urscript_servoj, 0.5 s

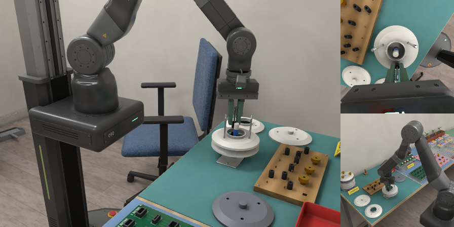R joints -19 41 97 0 42 83, 506 87 98, 0 0 -100, -89 -45 0, 12. Torso joints 509. Base. Camera 745 -754 480, -44 81 -39, 88 47 0
servoj([-0.3371, 0.7164, 1.6964, -0.0047, 0.7267, 1.4449])
rq_move(228)
set_torso([0.509])
set_base([0.000, 0.000, 0.0000])

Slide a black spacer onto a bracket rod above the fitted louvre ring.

servoj([-0.3370, 0.7281, 1.6979, -0.0052, 0.7112, 1.4451])
rq_move(205)
set_base([0.000, 0.000, 0.0001])
